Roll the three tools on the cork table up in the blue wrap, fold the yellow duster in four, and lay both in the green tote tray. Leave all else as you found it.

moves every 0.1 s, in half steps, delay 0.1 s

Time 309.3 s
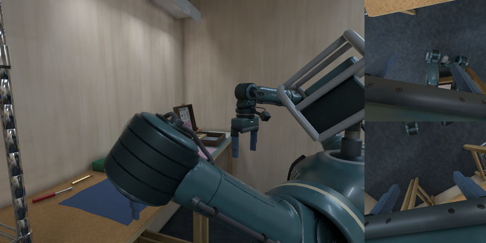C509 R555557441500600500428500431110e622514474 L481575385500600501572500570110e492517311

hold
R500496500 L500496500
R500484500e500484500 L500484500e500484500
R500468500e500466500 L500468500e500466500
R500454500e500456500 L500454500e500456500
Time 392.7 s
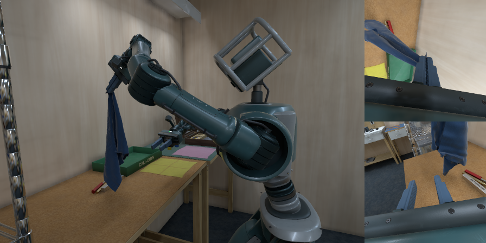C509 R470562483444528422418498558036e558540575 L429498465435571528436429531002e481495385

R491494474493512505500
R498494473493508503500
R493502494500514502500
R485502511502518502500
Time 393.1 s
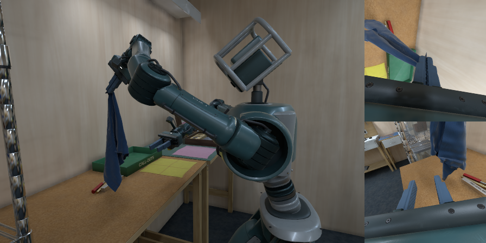C509 R469561478437524426424499565036e552525573 L429498465435571528436429531002e481495385

R489502506500516502500
R490504498500514502500
R491502496500512502500
R491500494500512502500
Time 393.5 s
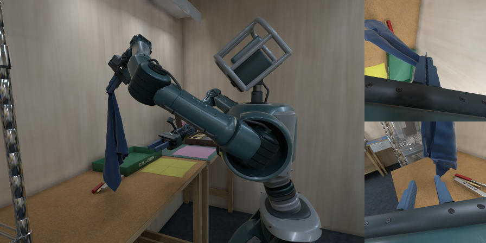C509 R466562479428523434432497573036e546510567 L429498465435571528436429531002e481495385

R491500494500512502500
R491500494497512503500e477492485
R491502492497514503496e474500486
R479500481494532507500e438502464
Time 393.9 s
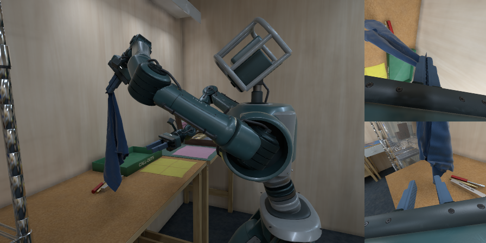C509 R464562478422520441439497579036e540506563 L429498465435571528436429531002e481495385

R465502472492552510495e396524439
R460508469494564511500e377558427
R463508474492566510500e379568407
R475504482492550509500e414550416
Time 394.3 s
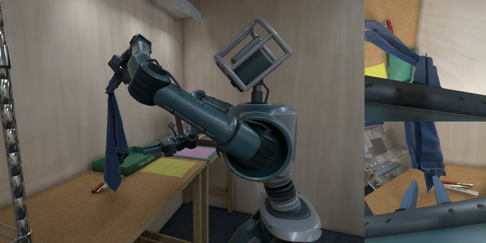C509 R457563472404513474473498596031e521512551 L429498465435571528436429531002e481495385

R488500487497530505500
R495498497499516504500
hold
hold
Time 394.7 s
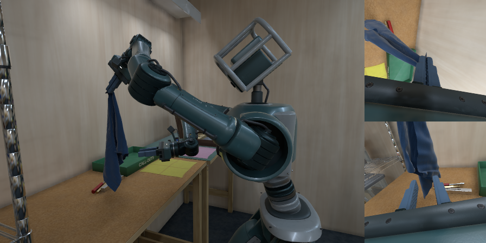C509 R455563470401509494494500600031e509519538 L429498465435571528436429531002e481495385

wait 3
R498500500
hold
hold
R500500500
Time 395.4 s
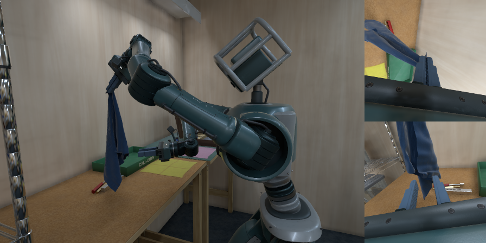C509 R454563470401508494494500600031e508519538 L429498465435571528436429531002e481495385

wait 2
R487498501
R473498500
R467498499
R468498497
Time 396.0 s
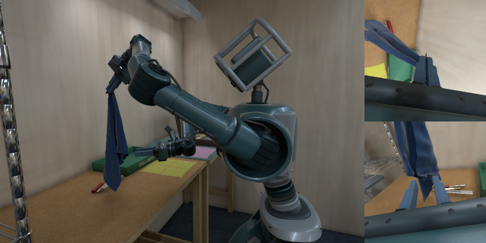C509 R450563470401508494494500600031e509519538 L429498465435571528436429531002e481495385

R467498499
R467498499
R467500499
R469500500
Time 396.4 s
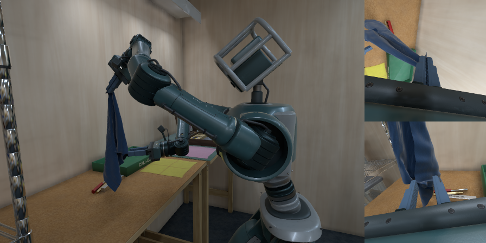C509 R443563470401508494494500600031e508519538 L429498465435571528436429531002e481495385

R482500500
R494500499
hold
R500500500500500500489
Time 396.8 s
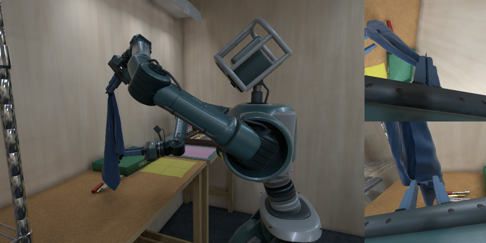C509 R440563470401508494494500600031e508519537 L429498465435571528436429531002e481495385

hold
hold
hold
R500500500500500500490
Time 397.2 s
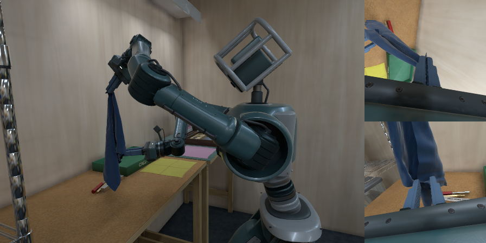C509 R440563470401508494494500600020e508519537 L429498465435571528436429531002e481495385

hold
hold
hold
R500500500500500500490
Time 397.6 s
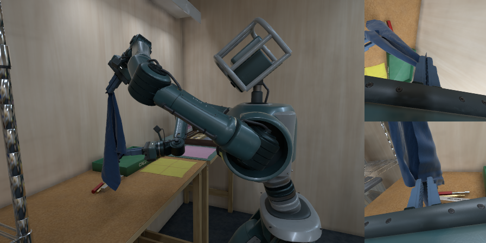C509 R440563470401508494494500600010e508519537 L429498465435571528436429531002e481495385

hold
hold
hold
hold
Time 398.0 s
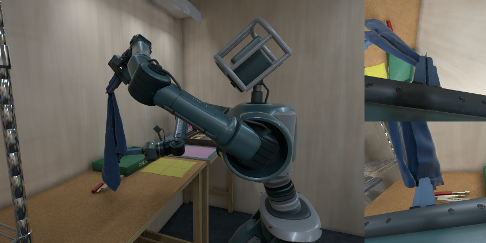C509 R440563470401508494494500600000e508519537 L429498465435571528436429531002e481495385

hold
hold
hold
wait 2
R508500500
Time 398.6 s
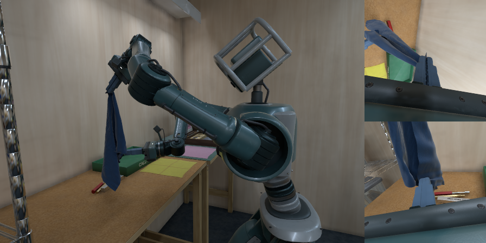C509 R440563470401508494494500600000e508519537 L429498465435571528436429531002e481495385

R518502500
R520502500
R520504500500500500510
R518504500500500500507e500496500
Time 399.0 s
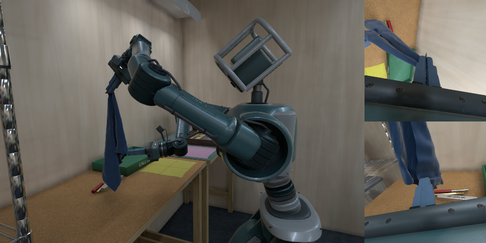C509 R443563470401508494494500600000e508520538 L429498465435571528436429531002e481495385

R516504499500500500515
R515504499
R512506501500500500524
R510506500
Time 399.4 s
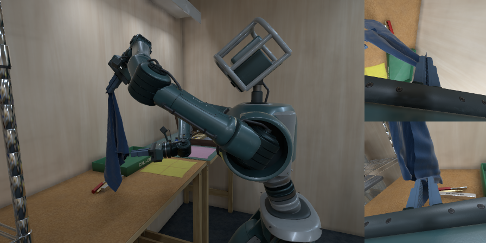C509 R447564470401508494494500600017e508520537 L429498465435571528436429531002e481495385

R510506502
R506504501
hold
hold
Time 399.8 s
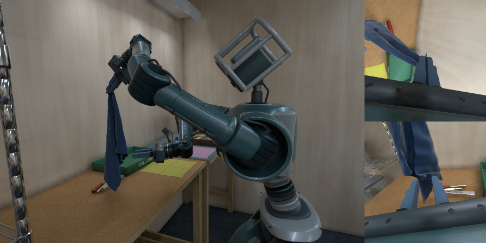C509 R449565470401508494494500600028e508520538 L429498465435571528436429531002e481495385

hold
hold
hold
hold
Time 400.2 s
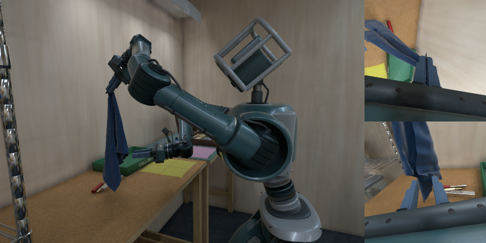C509 R448565470401508494494500600028e508520538 L429498465435571528436429531002e481495385

hold
hold
hold
hold
R494508499500522500500
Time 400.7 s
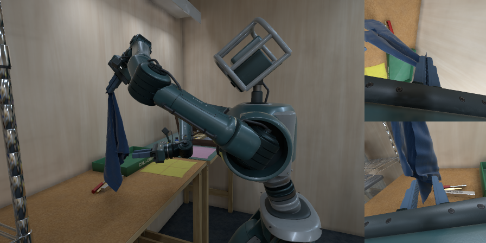C509 R448565470401508494494500600028e508520538 L429498465435571528436429531002e481495385

R488516499500540500497
R482516496500538500500
R479510502498524500500
R476506507498512500500
